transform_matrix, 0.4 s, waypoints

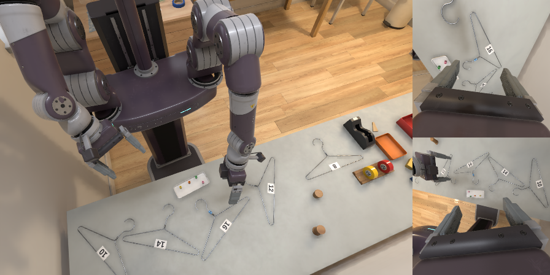R 293 -157 1171, 31 30 -90, 28 -93 -22, 94. L 432 111 973, 25 -22 -94, 92 -25 30, 94. Base. Camera 623 -57 1739, -46 20 -86, 41 91 -1
right matrix: 0.909 0.281 0.307 0.293 0.186 -0.934 0.305 -0.157 0.372 -0.220 -0.902 1.171; gripper: 0.094
left matrix: 0.302 0.919 0.252 0.432 0.944 -0.251 -0.215 0.111 -0.135 0.303 -0.944 0.973; gripper: 0.094
base: 0.000 0.000 0.000

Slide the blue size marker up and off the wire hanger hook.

right matrix: 0.909 0.282 0.307 0.293 0.185 -0.933 0.307 -0.157 0.373 -0.222 -0.901 1.171
left matrix: 0.772 0.572 0.277 0.438 0.574 -0.815 0.085 0.051 0.274 0.093 -0.957 0.924
